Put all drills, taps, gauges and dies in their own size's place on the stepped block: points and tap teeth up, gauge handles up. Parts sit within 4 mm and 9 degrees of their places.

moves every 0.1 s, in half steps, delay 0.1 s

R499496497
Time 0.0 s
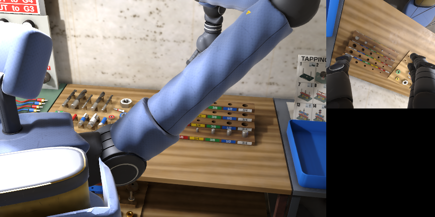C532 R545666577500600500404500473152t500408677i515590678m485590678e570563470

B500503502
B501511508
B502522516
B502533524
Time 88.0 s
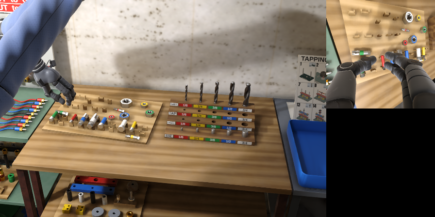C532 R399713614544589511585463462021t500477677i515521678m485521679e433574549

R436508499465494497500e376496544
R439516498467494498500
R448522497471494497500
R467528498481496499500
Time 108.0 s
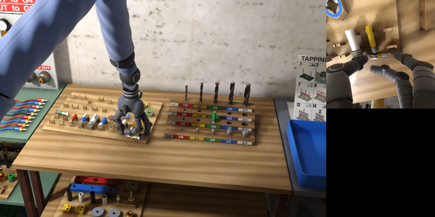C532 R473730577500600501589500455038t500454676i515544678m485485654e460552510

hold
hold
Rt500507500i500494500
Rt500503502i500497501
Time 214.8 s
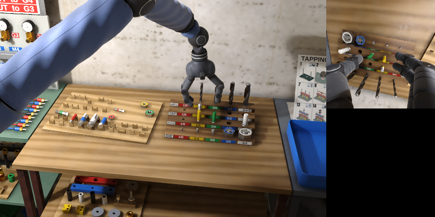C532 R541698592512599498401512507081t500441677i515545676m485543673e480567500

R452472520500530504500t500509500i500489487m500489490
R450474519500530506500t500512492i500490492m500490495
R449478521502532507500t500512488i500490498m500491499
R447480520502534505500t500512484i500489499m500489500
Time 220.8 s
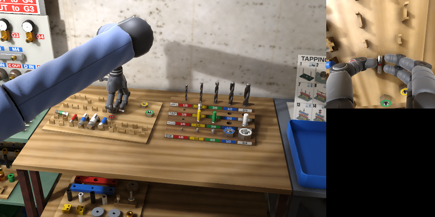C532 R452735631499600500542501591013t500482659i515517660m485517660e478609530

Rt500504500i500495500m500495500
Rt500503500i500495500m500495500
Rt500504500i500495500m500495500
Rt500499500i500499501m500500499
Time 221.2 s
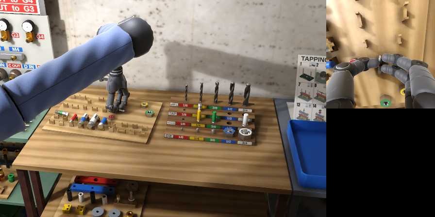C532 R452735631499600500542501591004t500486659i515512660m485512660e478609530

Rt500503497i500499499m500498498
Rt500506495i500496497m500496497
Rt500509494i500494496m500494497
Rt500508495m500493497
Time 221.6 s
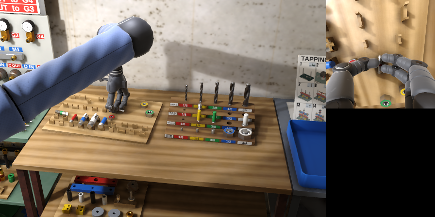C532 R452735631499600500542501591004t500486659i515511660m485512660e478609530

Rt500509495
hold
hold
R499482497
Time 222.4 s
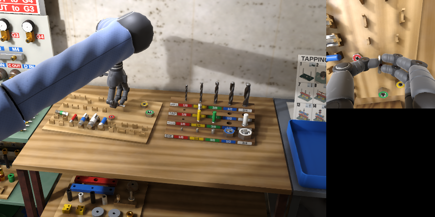C532 R454727631500600500535500594003t500486659i515511660m485512660e477605529

R533462487499432485500e478448502
R539476487498422482500
R542480486496422481500
R540482485495422481500
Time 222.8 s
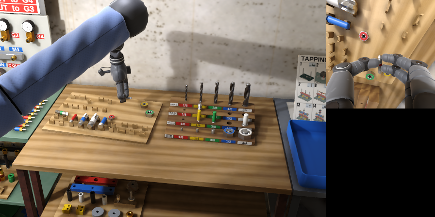C532 R461720629511599502485499599003t500486659i515511660m485512660e474592527

R540482485493422480500
R540482485492422477500e467448502
R538482485492424477500e464448503
R540482485490424475500
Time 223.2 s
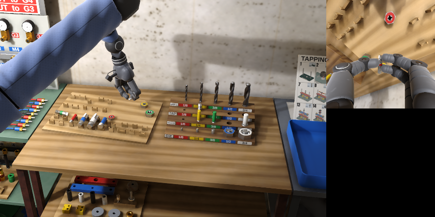C532 R470717627524597507434511574003t500486659i515511660m485512660e468580526

R543482484487424473500
R543484484486424471500
R540486485484426468500
R541486484483428466500e454462512
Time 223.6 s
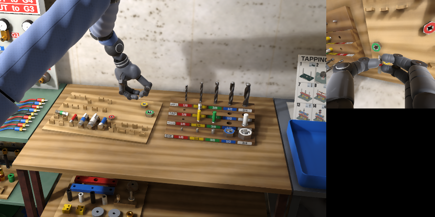C532 R480714624538591514409533526003t500486659i515511660m485512660e460567525

R543484484482428463500e452464514
R545486483481430461500e453472516
R546488481480430458500e452478520
R545490483479434455500e451486526
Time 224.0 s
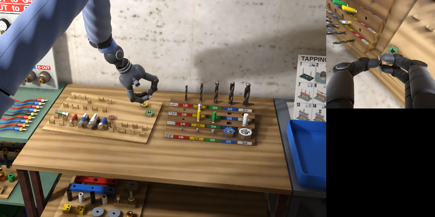C532 R490711622552582525423558473003t500486659i515511660m485512660e449558527

R546490481476434450500e448494534
R546492481478438446500e447504542
R548494480478442445500e450514547
R548494482479446443500e451528554
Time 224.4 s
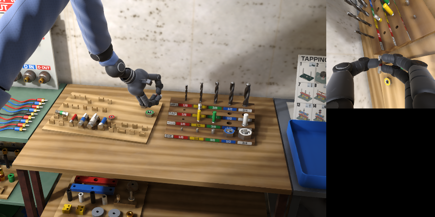C532 R500710619564565540471570434003t500486659i515511660m485512660e437554533

R546496481480452441500
R543496482480458441500
R545498483481462439500
R543498482483466440500
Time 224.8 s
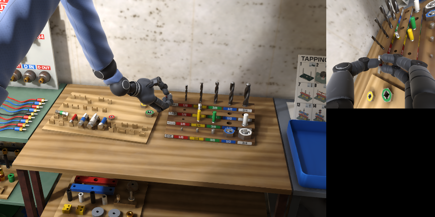C532 R510708616572543555525558422003t500486659i515511660m485512660e426560544

R543498482484470440500e481594566
R544498485485474439500e499604559
R544500485486478437500e527612547
R544508487488482442500e563612524
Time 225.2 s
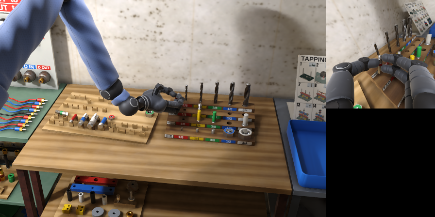C532 R519708614572518567562527426003t500486659i515511660m485512660e421576557

R542516492492486450500e588608506
R531524497497492464500e585590496
R519526501498496482500
R506514500501500492500
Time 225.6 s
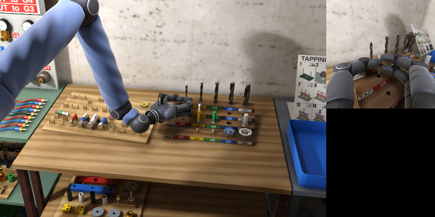C532 R527712613569501572572500431003t500486659i515511660m485512660e434595560

hold
hold
R500498496
hold
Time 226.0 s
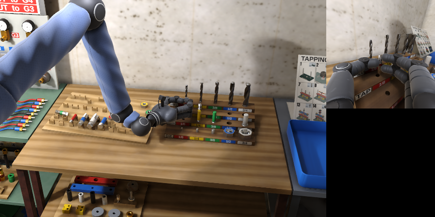C532 R527713614569499572572499431003t500486659i515511660m485512660e439599558

hold
hold
hold
hold
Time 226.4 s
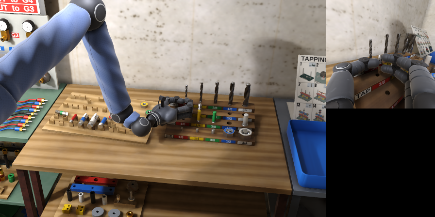C532 R527714614569499572572499431003t500486659i515511660m485512660e439599558

hold
R497496497
hold
hold
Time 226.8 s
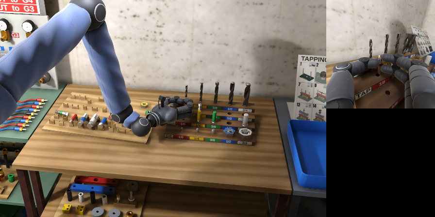C532 R527714614569499572572499431003t500486659i515511660m485512660e439599558

hold
hold
hold
hold
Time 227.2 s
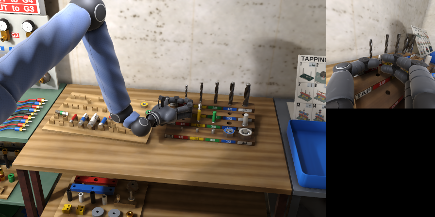C532 R527714614569499572572499431003t500486659i515511660m485512660e439599558

R496496499501498503500
R496498500
R496500500501500503500
R496502499
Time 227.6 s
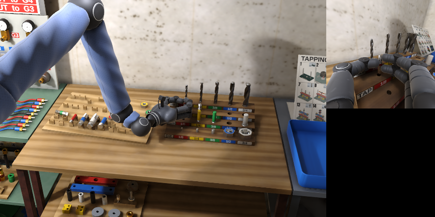C532 R526714614569500573573500431003t500486659i515511660m485512660e438599559

R497502497
R498504495
R500504496
R500504496502500501500
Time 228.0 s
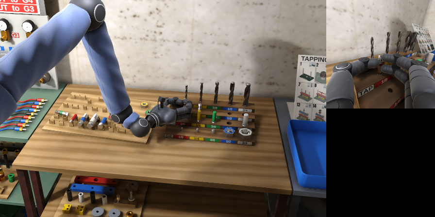C532 R526716614569500573573501431003t500486659i515511660m485512660e439599558

R499506497
R499508497
R500504496
hold
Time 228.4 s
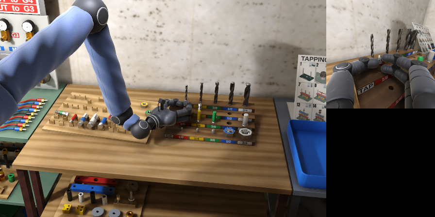C532 R526718615569500573573502431003t500486659i515511660m485512660e441601558

hold
hold
Rt500504497i500496498m500496498
Rt500501500i500499500m500499500
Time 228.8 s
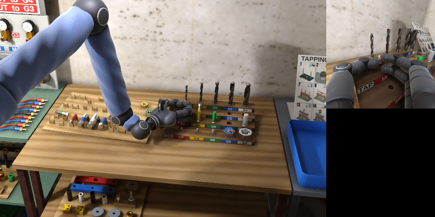C532 R526718614569500573573502431003t500486659i515511660m485512660e441602558

Rt500498500i500502500m500502500
Rt500497500i500503500m500503500
Rt500495500i500505500m500505500
Rt500495500i500506500m500506500
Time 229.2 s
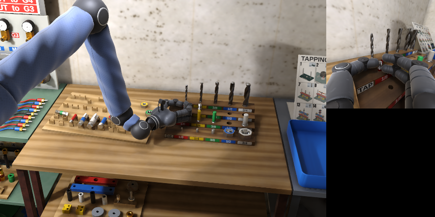C532 R526718614569500573573502431007t500484659i515513660m485514660e441602558

Ri500505500
Rt500498499
hold
hold
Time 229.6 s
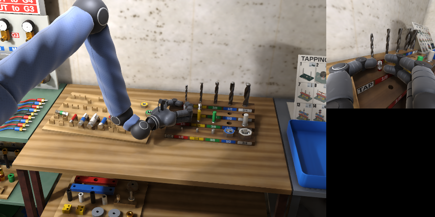C532 R526718614569500573573502431017t500479659i515519660m485519660e441602558

R493492491
R482484480
R477480472
R477480472
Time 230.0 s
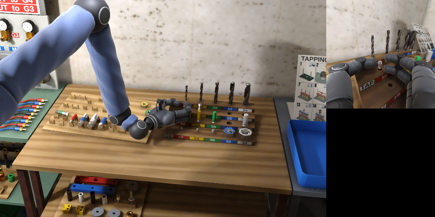C532 R524716612569500573573502431017t500479658i515519660m485519660e443600556

R480486479
R489492489
hold
hold
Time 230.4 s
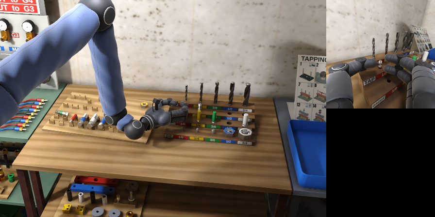C532 R521714609569500573573501431017t500479658i515519660m485519660e447598553

hold
R491478490499498502500t500493500i500508500m500507500
R484464485497498503500
R475464486491498507500i500506500m500506500e392456540
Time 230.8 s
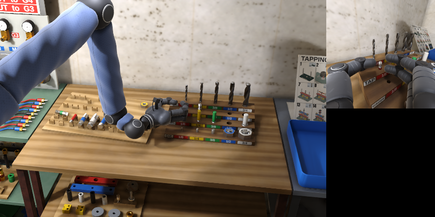C532 R520712609568501573573502432024t500476658i515523660m485522660e446596553

R474478490488498510500e359458555
R471484493484498513500e338468558
R470490495481498516500e327482553
R471494497480498518500e329494548
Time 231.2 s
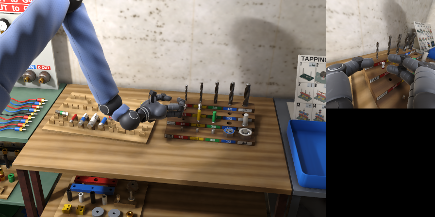C532 R515708607566513574575501433032t500472658i515526660m485526660e422586561

R468494499478498517500e346504537
R466494500478498519500e371500523
R463494501474496522500e407488507
R463494503474496524500e448466491
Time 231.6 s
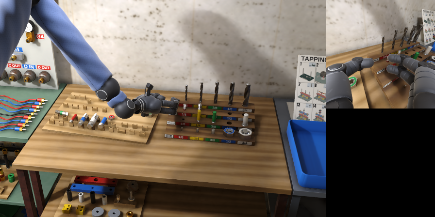C532 R508708608562532572576501435032t500472658i515526660m485526660e392583568

R458494503471494525500e486444475
R455496504471492525500e514430463
R455496504472492523500e534426455
R455498506472490523500e544426453
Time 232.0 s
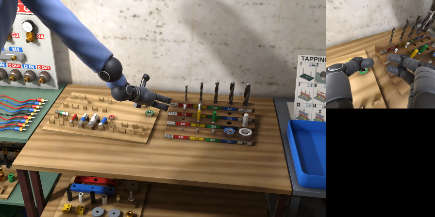C532 R498709609551555566579500438032t500472658i515526660m485526660e384571563

R453500505472490523500e548434452
R453500505471488521500e550442453
R451500505471486521500e552450454
R449502504471486521500e553460458
